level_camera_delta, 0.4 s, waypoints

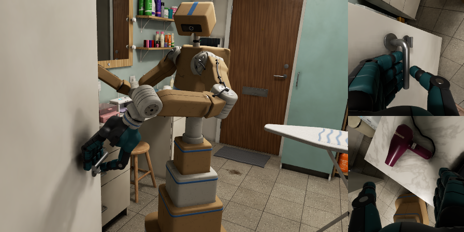R -551 444 1642, -23 95 -23, -5 23 97, 156, tips 0 -96 181, 43 93 184, 14 93 184, -14 93 184, -43 93 184. L -218 396 841, -56 81 18, 81 58 -9, 14, tips 0 22 181, 43 -18 184, 14 -18 184, -14 -18 184, -43 -18 184. Camera 621, 1 27 96, 100 -5 0

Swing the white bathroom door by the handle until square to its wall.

R501499500500500500500 L584502472491507501493t500494498i500504499m500504499r500504499l500504499
